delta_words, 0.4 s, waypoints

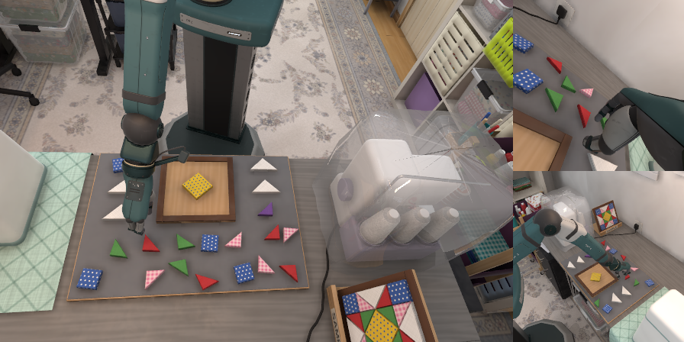R -165 712 302, -3 100 1, -14 1 -99, 20, tips 15 22 124, 15 70 125, 6 43 74. Base. Camera 782, 12 83 54, 99 -14 0

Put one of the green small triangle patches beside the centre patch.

R left 54 down 18 near 58 tipnear 4 cw 19 tipright 11t500501500i500502500m500500501 B500500500
